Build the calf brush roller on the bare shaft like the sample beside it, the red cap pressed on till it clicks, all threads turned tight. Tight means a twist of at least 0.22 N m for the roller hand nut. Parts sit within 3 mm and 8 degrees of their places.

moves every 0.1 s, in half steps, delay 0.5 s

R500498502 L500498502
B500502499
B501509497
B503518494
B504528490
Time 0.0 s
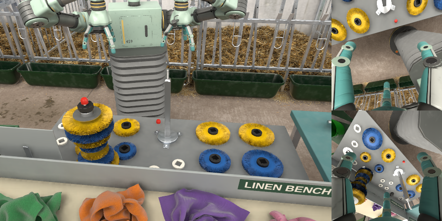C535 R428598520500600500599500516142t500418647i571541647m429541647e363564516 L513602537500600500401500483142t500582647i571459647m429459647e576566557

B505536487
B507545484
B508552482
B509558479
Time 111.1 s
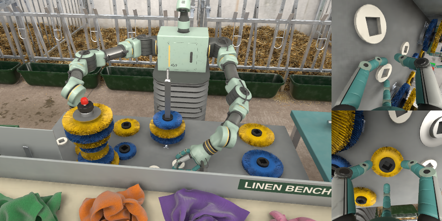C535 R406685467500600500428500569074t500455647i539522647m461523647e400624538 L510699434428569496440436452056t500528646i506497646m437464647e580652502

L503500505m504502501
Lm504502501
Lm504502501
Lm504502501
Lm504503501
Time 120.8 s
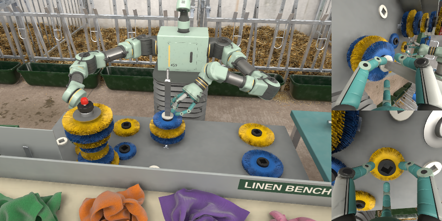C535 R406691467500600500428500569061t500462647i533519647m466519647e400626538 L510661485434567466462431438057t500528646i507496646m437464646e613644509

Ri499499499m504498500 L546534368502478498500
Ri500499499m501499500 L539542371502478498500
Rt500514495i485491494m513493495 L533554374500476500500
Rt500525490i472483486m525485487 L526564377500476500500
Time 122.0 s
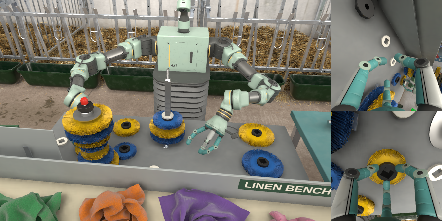C535 R406695467500600500428500569043t500472646i525516646m474515646e400629538 L532677434448569450483434427057t500528646i507496646m437464646e615649511

R537356511500522500500
R541354511500524500500
R547354510500526500500
R551356511500526500500
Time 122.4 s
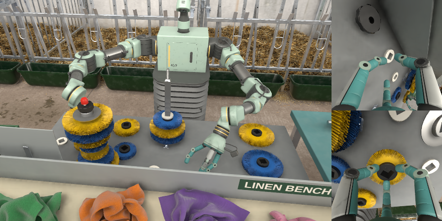C535 R406685468500600500429500570043t500472646i525517646m474515646e399625538 L531689423453570446489434425057t500528646i507496646m437464646e606654508

R558360515500528500500
R564364518500528500500m534482479e541428489
R576368520500528500500e545434486
R584374521500528500500e551432485
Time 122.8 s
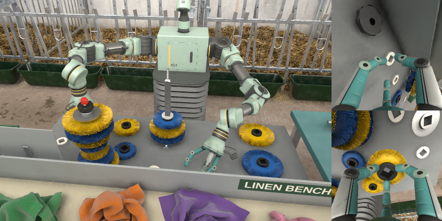C535 R411663469500600500437500578043t500472646i525516646m474515646e400613539 L531690421453569445490434425057t500528646i507496646m437464646e604655508

R595382523500528500500
R601390524502528500500
R609398526502526500500
R615404527500526500500i467475477m529483482
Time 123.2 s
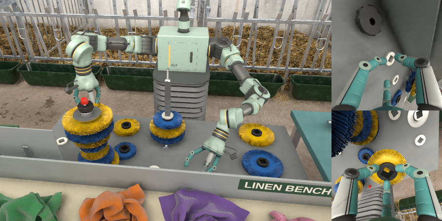C535 R420642471500600500450500586043t500472646i525516646m474515646e405600538 L531690421453569445490434425057t500528646i507496646m437464646e604655508

R619408529500526500500
R621410530500526500500
R621414530500526500500
R623422530500526500500
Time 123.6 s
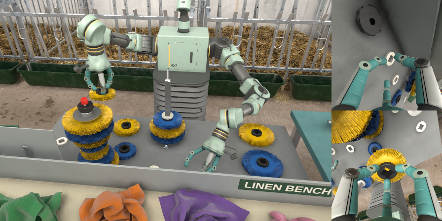C535 R434624474500600500463500593040t500472646i525517646m477514645e412589537 L531690421453569445490434425057t500528646i507496646m437464646e604655508

R625436530500526500500e588448495
R626452533500526500500i467474477m529482482e585458493
R625470530500524500500
R625484530500524498500
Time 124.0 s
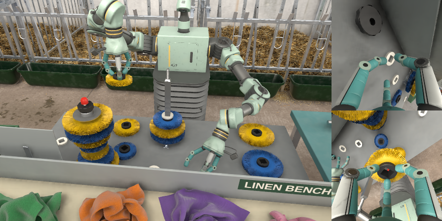C535 R452609478500600500477500597040t500472646i524517646m478514645e422579536 L531690421453569445490434425057t500528646i507496646m437464646e604655508

R621496530500522498500i468473477m529482481
R615502529500522498500
R597504526500518500500
R575504522500514500500
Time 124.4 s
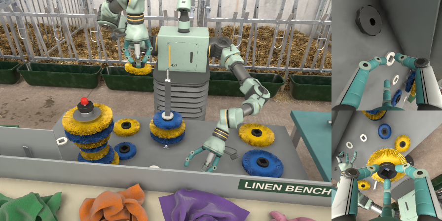C535 R472600482499600500491500600040t500472646i524517646m477514645e435571535 L531690421453569445490434425057t500528646i507496646m437464646e604655508

R546502514
hold
hold
Ri468472476m529483482
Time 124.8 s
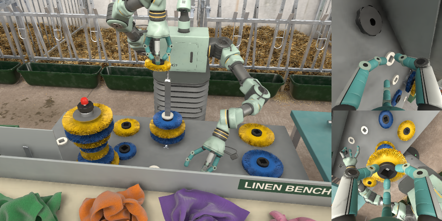C535 R491599486500600500503500600040t500472646i525516646m477514645e445569533 L531690421453569445490434425057t500528646i507496646m437464646e604655508

hold
hold
hold
hold
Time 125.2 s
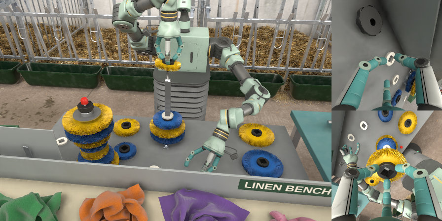C535 R499600488499600500508500600040t500472646i525516646m477514645e451570531 L531690421453569445490434425057t500528646i507496646m437464646e604655508

R497498504i468473477m527483482 L497496504
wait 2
R497498504
L498496502
hold
Ri469472476m527484483
R497498504500500498500
R497500504503500492500
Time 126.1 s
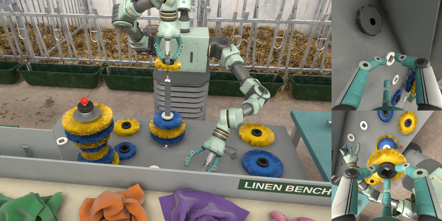C535 R499600488500600500508500600040t500472646i525516646m478514645e451570531 L531690422453569445490434425057t500528646i507496646m437464646e604655508

R496502501506500487500
R494506501507498481500
R492514499510498479500t501529486m526484484
R494524501510498479500
R496542501507498483500
R497564504
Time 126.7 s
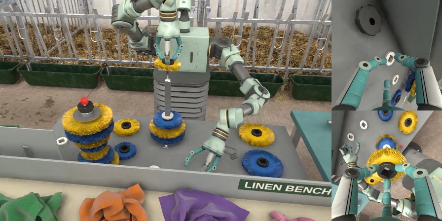C535 R498600488501600501508499600040t500472646i525516646m478514645e451570531 L531690421453569445490434425057t500528646i507496646m437464646e604655508

R499574504
R497572504
R499562504
R499556504t501529486i469471477m525484485
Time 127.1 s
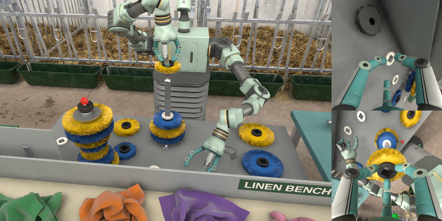C535 R498602487512599506506493600040t500472646i525516646m478514645e446575528 L531690421453569445490434425057t500528646i507496646m437464646e604655508

R504550503502500500500e494548479
R507546497t501529486i468471475
R509536496t501529486i469471476m524484485
R509522497500500500500
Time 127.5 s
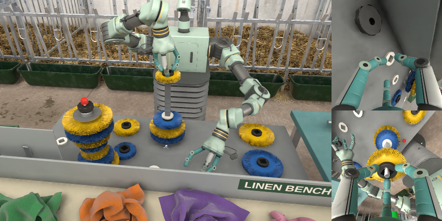C535 R498613487515599507505492600040t500472646i525516646m478514645e440584524 L531690421453569445490434425057t500528646i507496646m437464646e604655508

hold
R508502499
hold
hold
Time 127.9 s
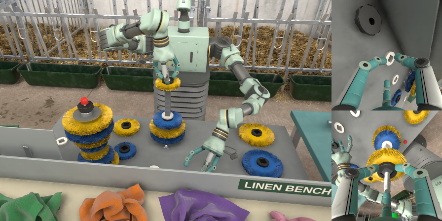C535 R498622487515599508506491599040t500472646i525515646m478514645e438591521 L531690421453569445490434425057t500528646i507496646m437464646e604655508

Rt500490500i499500500m488507501
Rt500476501m485509502
Rt500473502m483510503
Rt500475500i497498500m484509502
Rt500488498m487507499
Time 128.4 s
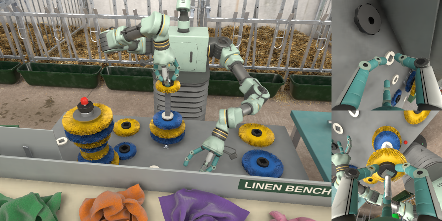C535 R498624487514599508506491599040t500472646i526515646m478514645e438593520 L530690422453569445490434425057t500528646i507496646m437464646e603655508

Rt500497499i495497499m490506498
Rt500502500
Rt500503500m497502499
hold
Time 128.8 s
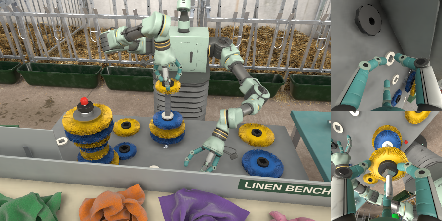C535 R499624487515599508506491599070t500449648i530518647m464522648e438594520 L531690421453569445490434425057t500528646i507496646m437464646e603655508

hold
R500496502495500495500
R499496504490502490500
R497492506481502482500
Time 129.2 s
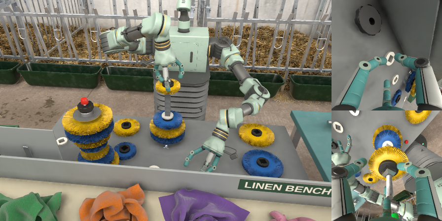C535 R499624487515599508506491599082t500443647i531518648m453529646e438594520 L531690421453569445490434425057t500528646i507496646m437464646e604655508

R495492505474502477500
R493488507469504470500
R492490509465504467500
R492488509466504465500
R490490510464504465500
R490492510464504465500
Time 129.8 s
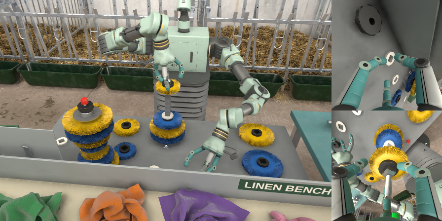C535 R499624487519598504506495600082t500444646i531518648m453529646e435596520 L531690421453569445490434425057t500528646i507496646m437464646e604655508

R490500510466504465500
R492534509470504472500
R495572507478502478500
R499608506
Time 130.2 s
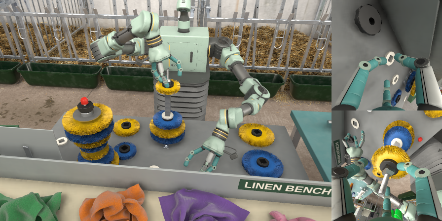C535 R498622488534593487508511599082t500444646i530518648m453529646e426605521 L531690421453569445490434425057t500528646i507496646m437464646e604655508

R500626502491500492500e471624523
R502630502e482614523
R504624503e490604523
R504600503
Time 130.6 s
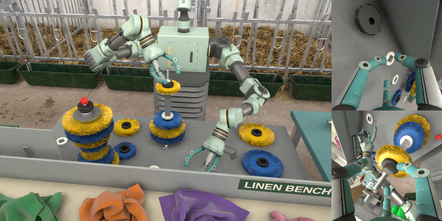C535 R497622488549582470514527595081t500444646i529518647m453529646e416617524 L531690421453569445490434425057t500528646i507496646m437464646e603655508

R502572502
R493540507
R479512515
R463486528
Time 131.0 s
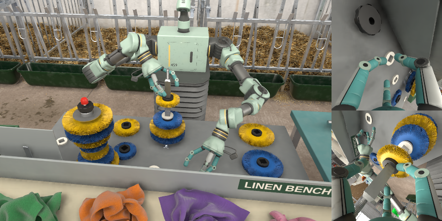C535 R496640489553577465516532593081t500444646i528518647m453529646e411635528 L531690421453569445490434425057t500528646i507496646m437464646e603655508

R449470536
R449466538m500499500
R456470531m499499500
R474480522
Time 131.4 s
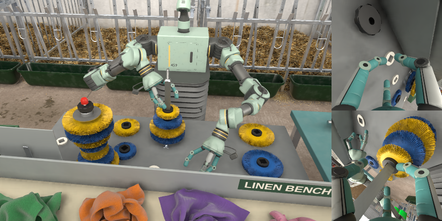C535 R496654489553577465516532593080t500444646i528517647m453529646e410645531 L531690421453569445490434425057t500528646i507496646m437464646e603655508

hold
hold
R500496502
hold
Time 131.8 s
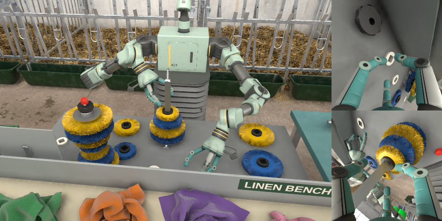C535 R490651493553577464516533593078t500444646i526515647m453529646e404644536 L531690421453569445490434425057t500528646i507496646m437464646e604655508

hold
hold
hold
R504496501
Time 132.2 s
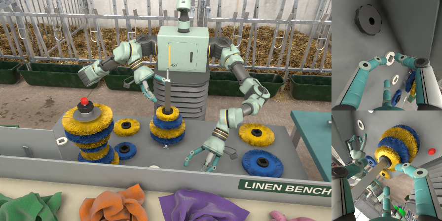C535 R486649496553577464516532593078t500444646i526515647m452528646e401643538 L531690421453569445490434425057t500528646i507496646m437464646e603655508

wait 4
L491502492
L481510480502500502500
L468518464503500505500
L460524452503500505500
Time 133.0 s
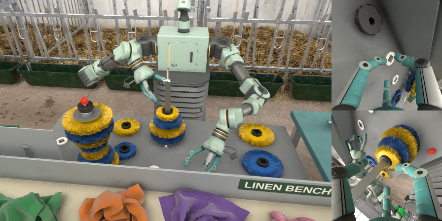C535 R487649495553577464516532593078t500444646i526515647m452528646e401642538 L531690421453569445490434425057t500528646i507496646m437464646e603655508

L458528452503500505500
L463530459
L473530469
L482526478
L490516488
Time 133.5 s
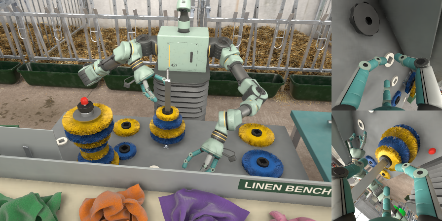C535 R487649496553577464516532593078t500444646i526515647m452528646e401642538 L528691419453570446490435425057t500528646i507496646m437464646e600655506

hold
hold
hold
Li500498501
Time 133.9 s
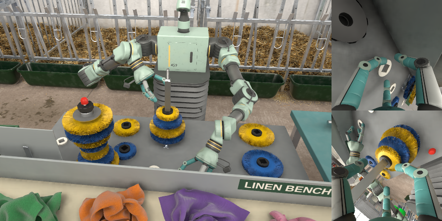C535 R486649495553577464516532593078t500444646i526515647m452528646e401642538 L522696411451570447492436424057t500528646i507496646m437464646e587656504

hold
Li500497501m505502501
Li501496501
Li503495502
